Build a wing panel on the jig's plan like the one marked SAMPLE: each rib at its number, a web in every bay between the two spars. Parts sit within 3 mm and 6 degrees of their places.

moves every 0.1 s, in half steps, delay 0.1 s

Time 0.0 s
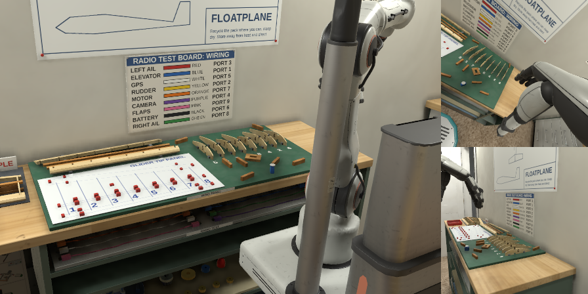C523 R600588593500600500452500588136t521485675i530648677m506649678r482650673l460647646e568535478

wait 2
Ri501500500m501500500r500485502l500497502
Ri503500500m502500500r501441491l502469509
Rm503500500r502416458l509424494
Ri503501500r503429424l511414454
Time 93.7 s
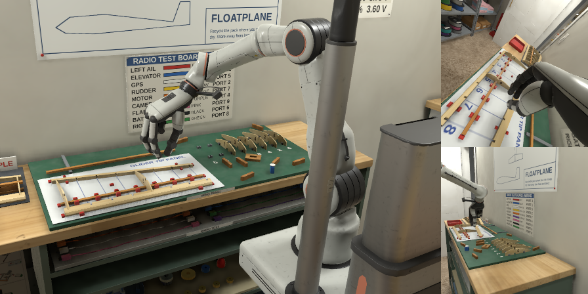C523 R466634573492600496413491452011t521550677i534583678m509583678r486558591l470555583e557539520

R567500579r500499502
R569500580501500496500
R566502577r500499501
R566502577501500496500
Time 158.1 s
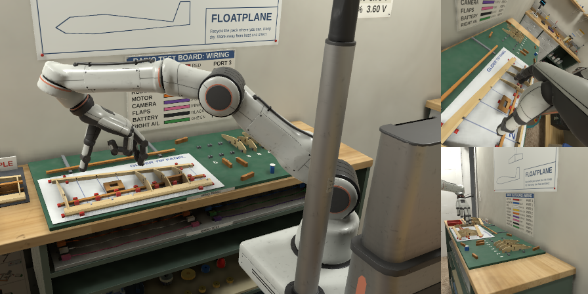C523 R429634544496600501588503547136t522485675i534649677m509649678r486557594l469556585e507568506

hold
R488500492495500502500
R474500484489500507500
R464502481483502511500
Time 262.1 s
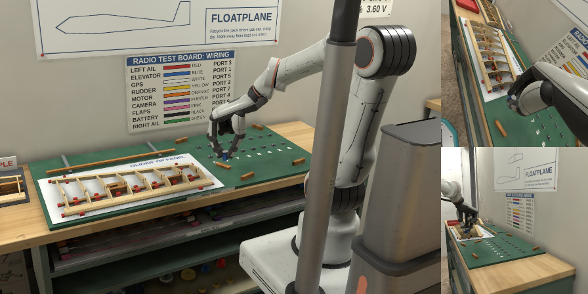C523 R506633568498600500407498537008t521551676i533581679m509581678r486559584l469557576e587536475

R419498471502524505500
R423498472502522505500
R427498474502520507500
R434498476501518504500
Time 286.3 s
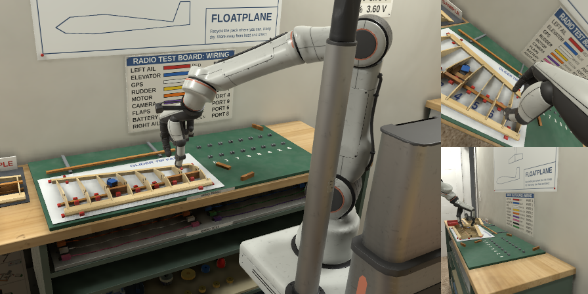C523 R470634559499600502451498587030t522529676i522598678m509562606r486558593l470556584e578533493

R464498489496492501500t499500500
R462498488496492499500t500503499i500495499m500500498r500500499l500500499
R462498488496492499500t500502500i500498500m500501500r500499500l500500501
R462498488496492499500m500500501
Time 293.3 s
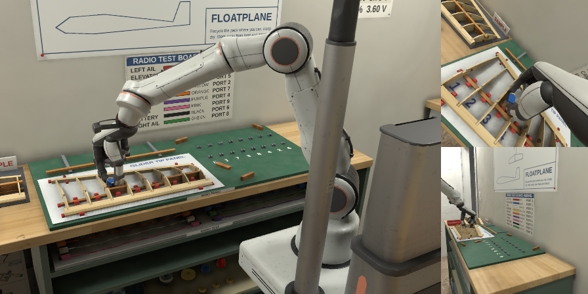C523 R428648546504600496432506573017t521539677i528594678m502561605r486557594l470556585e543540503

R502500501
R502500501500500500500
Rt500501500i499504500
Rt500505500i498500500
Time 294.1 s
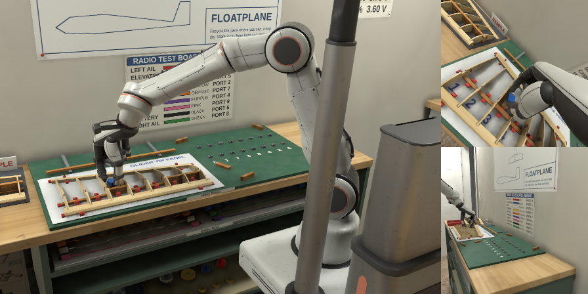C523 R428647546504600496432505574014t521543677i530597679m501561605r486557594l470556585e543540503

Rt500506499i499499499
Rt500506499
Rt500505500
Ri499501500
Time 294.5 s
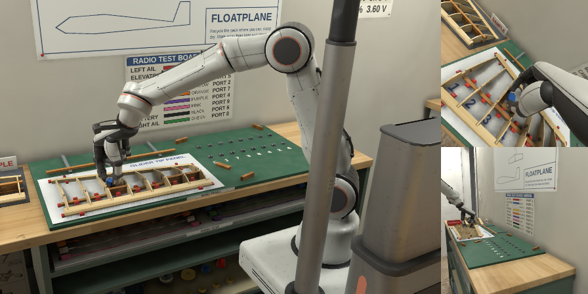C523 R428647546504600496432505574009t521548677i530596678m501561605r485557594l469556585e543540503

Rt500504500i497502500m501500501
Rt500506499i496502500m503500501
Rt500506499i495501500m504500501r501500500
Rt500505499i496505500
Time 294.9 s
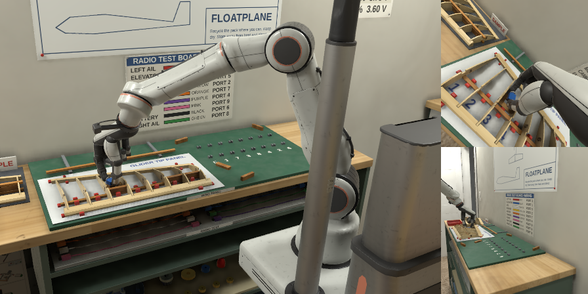C523 R428647546504600496432505574006t521552677i527600678m504561605r485557594l469556585e543540503

Rt500500499i497502500m502501500
Rt500501499i498497499m502501497r500500497l501500497
Rt500502499i498496499m502500496r500500496l501500496
Rm502500495r500500496
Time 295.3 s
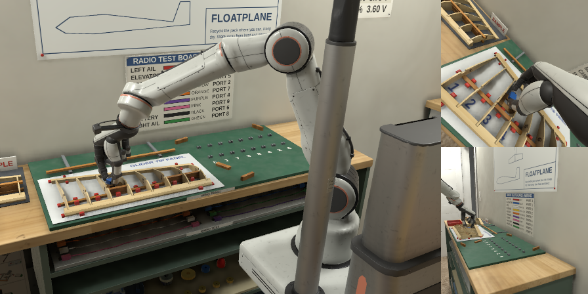C523 R428648546504600496432505574006t521554676i524601678m507562602r486557592l470556582e543540503

Rm501500495r500500496l501501496
Rm501500496r500500496
Rm501501497r500501496l500501497
Rm501501498l500501498
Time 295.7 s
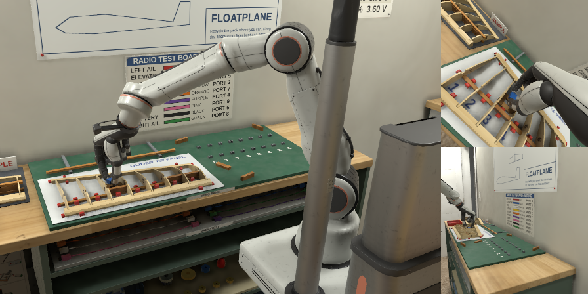C523 R428648546504600496432505574006t521554676i523601677m508562597r486557587l470557578e543540503

R502494501i499498500r500502498
R502492501
R503490499
R503488499
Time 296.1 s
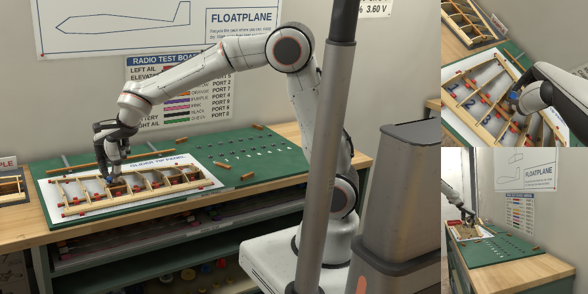C523 R428646546504600496432505574006t521554676i522601678m509563596r486559585l470558577e544540503

R503484499
R502486501
Rt499502500
hold
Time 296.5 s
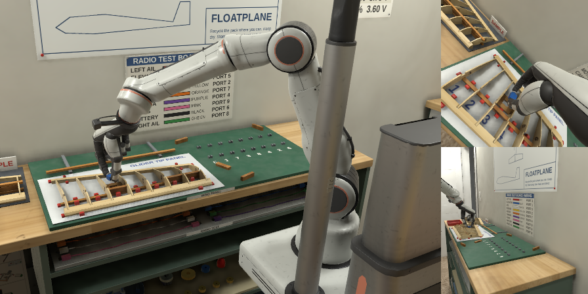C523 R428644546504600496432505574006t521554676i522601678m509563596r486559585l470558577e544540503

hold
R503494499t500503499i500497500
R503478499
R508458503
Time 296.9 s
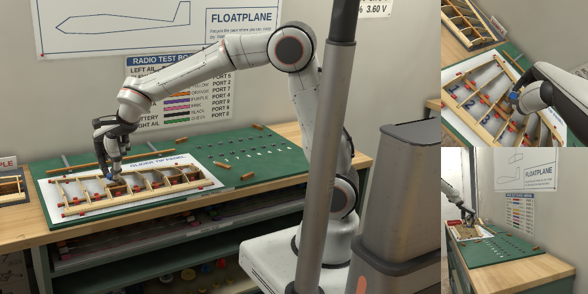C523 R428643546504600496432505574006t520554676i522601678m509562596r486559585l470558577e545539502

R533452516
R559456530
R581470542
R592484546500500500500
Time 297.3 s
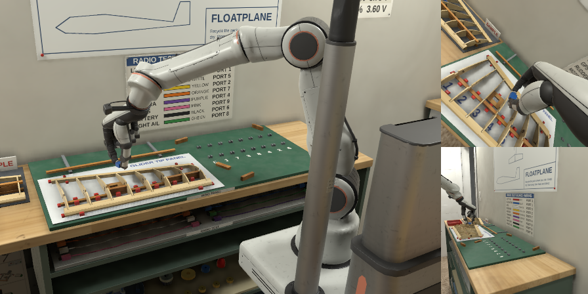C523 R442634553503600497432505573006t520554676i522601678m509562596r486559585l470558577e556536501

R598494548502500501500
R595498549
R595500549
R595500549503502499500
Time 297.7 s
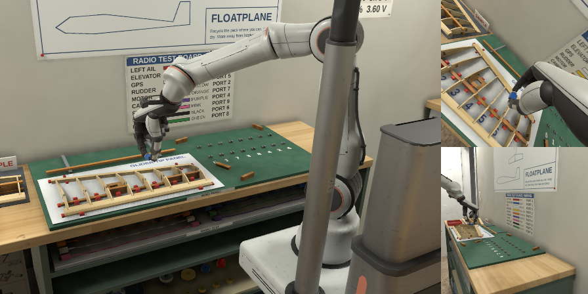C523 R463634564502600497432504573006t520554676i522601678m509562596r486559585l470558577e570533497

R598498548
R598498548503500499500
R597498550503500499500
R595498549
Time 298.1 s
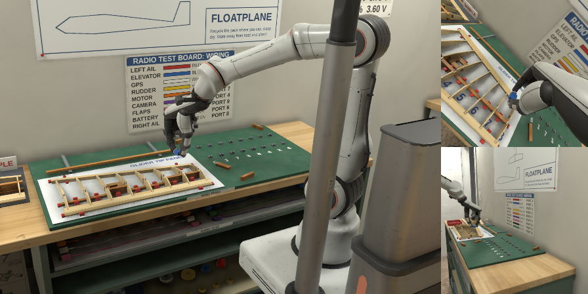C523 R484634575502600499432502574006t520554676i522601678m509562596r486559585l470558577e580533491

R595498549503500499500
R595500549
R595500549503502499500
R594498551
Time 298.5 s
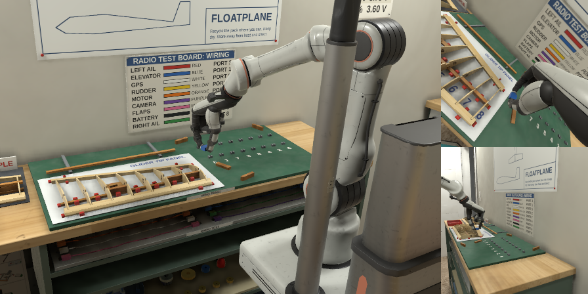C523 R502634584501600500432500574006t520554676i522601678m509562596r486559585l470558577e583534484

R597500550503500497500
R597502550503500497500
R595508549
R593516548
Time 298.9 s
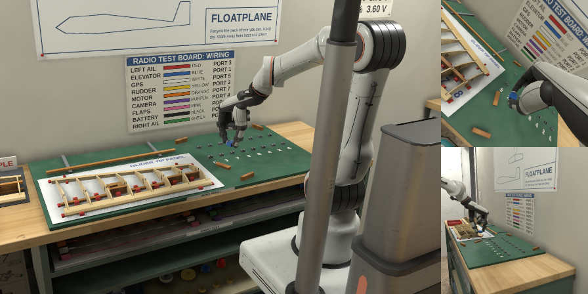C523 R525635596501600501432499573006t520554676i522601678m509562596r486559585l470558577e581534482

R581534542501502498500
R564548534
R539548521
R516536508
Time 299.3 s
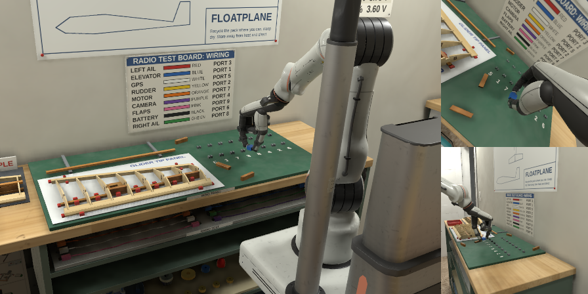C523 R536643602500600501433499574006t520554676i522601678m509562596r486559585l470558577e577533489

R504520499
hold
hold
hold
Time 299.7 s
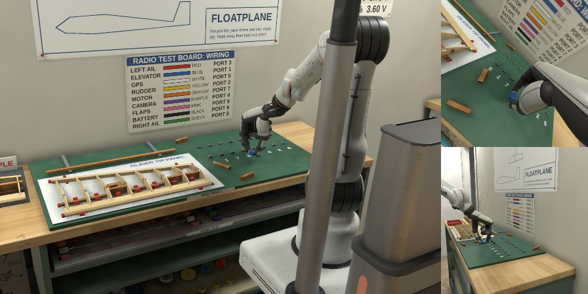C523 R537645602501600502433500574006t520554676i522601678m509562596r486559585l470558577e577533490

hold
hold
R500500500
R498500499
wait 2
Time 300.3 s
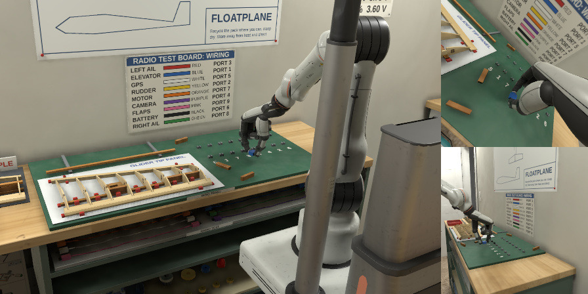C523 R536646602501600502433500574006t520554676i522601678m509562596r486559585l470558577e577533490

hold
R503502499503498503500
R504506495510498508500
R507510492515500512500
R507510492513500511500
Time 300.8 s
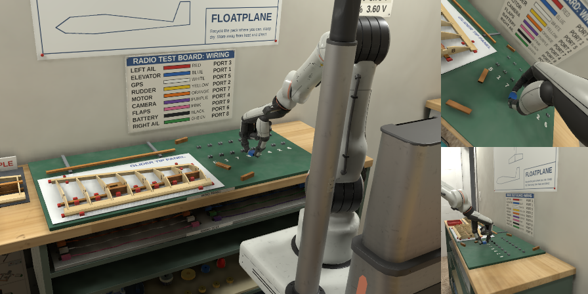C523 R536646602497600507432493573006t520554676i522601678m509562596r486559585l470558577e578533488

R506510496508500507500
R503510499
R501508498
R500508500
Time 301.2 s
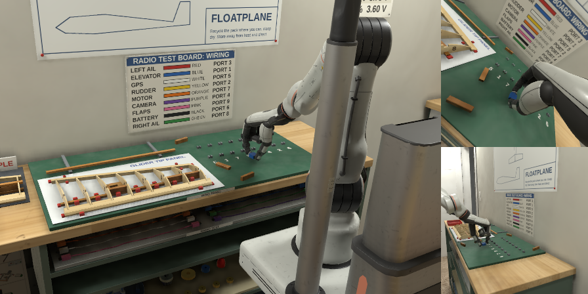C523 R537649601493599512432486572006t520554676i522601678m509562596r486559585l470558577e577533488

R500508500
R500506500
R501502498
hold
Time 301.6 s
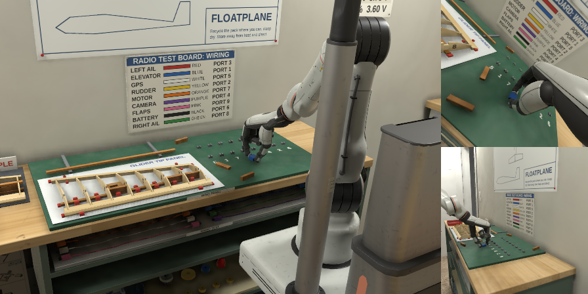C523 R537650601493599512432487572006t520554676i522601678m509562596r486559585l470558577e577533489

hold
R502500501
Rt500501500i500498500
Rt500499500i500501500
R500498500
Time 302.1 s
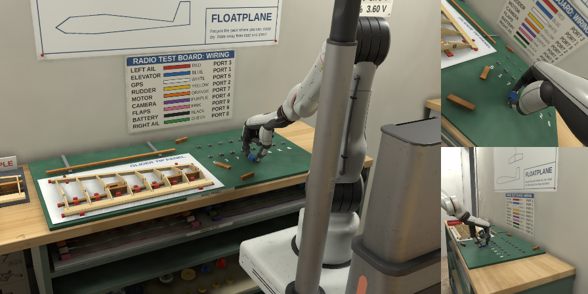C523 R537650601493599512432487572006t520554676i521602678m509562596r486559585l470558577e577533489

Rt500498500i500502500
Rt500497500i500502500
Rt500496500i500504500
Rt500486501i500506500m500499504r500500503l500499502
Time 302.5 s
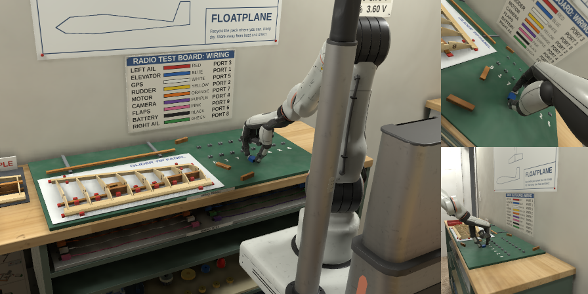C523 R537650601493599512432487572011t520551676i521604678m509562596r486559585l470558577e577533489

Rt501483501i500504500m500499507l500498505
Rt501483501i500500499m500500507l501498506
Rt501485500i500497500m500500505r500500503
R500502500t501488500i500496500l501500503
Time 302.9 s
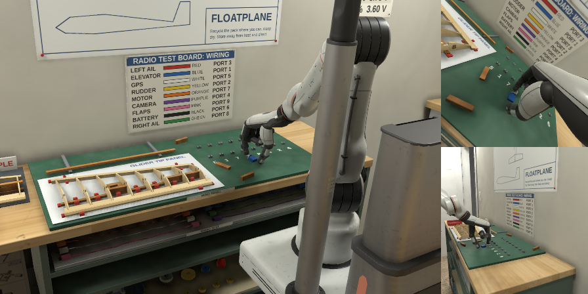C523 R537650602493599512432486572026t521537676i522606678m509562603r486559589l470555583e577533489

R497502501t501489500i500496500m500500502r499500503
R497500503i500495500r499500503l500500501
R497498503r500499502
R497494503r500499502
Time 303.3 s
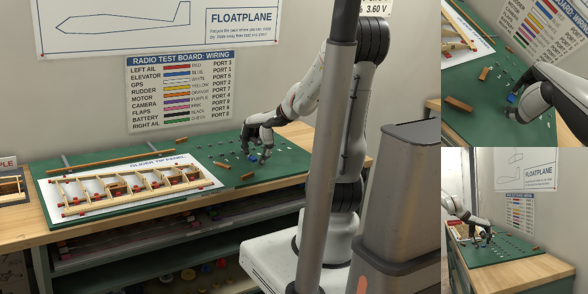C523 R536649602493599512432487572032t522528676i522602678m509562605r486558592l470555585e577533489

R497486503t500498501
R497476503t500504501r500499501
R497468501t500506500
R500476500
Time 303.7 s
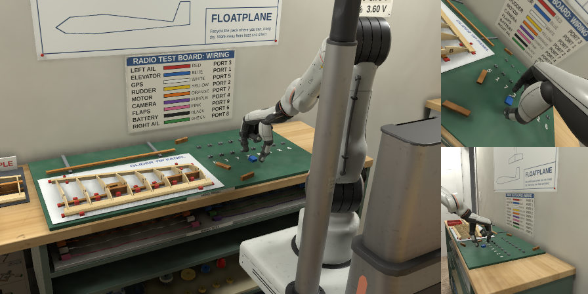C523 R535644603493599512432486572029t522531677i522601678m509562605r486557594l470555585e578533487

R500490500
hold
Rt499501500
Rt499499500
R500494500501504498500t500504500i500495500
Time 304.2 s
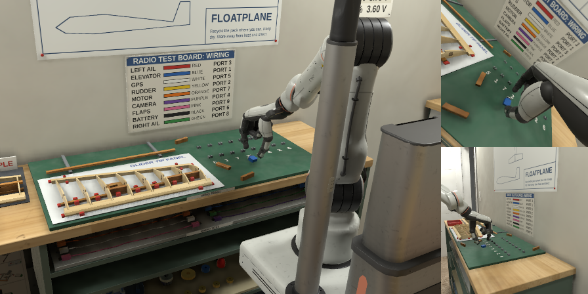C523 R535644603493599512432487572028t521532676i522601678m509562605r486557594l470555585e578533486

R500488500502510494500t500504500
R499488497505516491500i499495500
R497492497506520489500t500504500
R499496497505518491500t500502500i500496499m500500499r500500499
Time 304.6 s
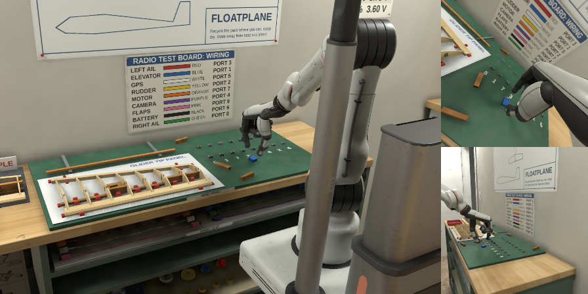C523 R535642603500599514440489580021t521536676i521596678m509562605r486557594l470555585e579534481

R498496499505516493500t500506499i501492498m500500496r500501496l501501497
R496498499503514492500t500499500i500498500m500500501r500500501l501500500
R496498501503512492500t500503500i500497500m500501500r500499500l500500499
R496498499502510494500t500498501i499504501m500500503r500500502l500500502
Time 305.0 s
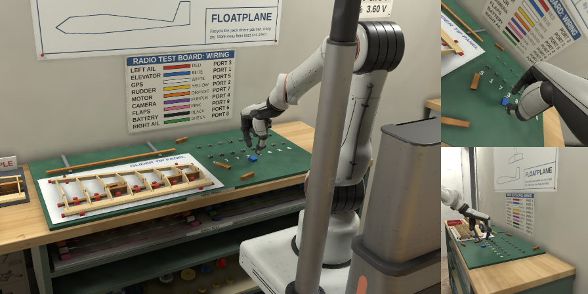C523 R535642603506598516448489585016t522539676i522592678m509561604r486557593l470556583e581534480

R496498499502510494500r500500501l500500501
R496498499503512492500t500499500
R498498499503514492500
R498500499501516492500
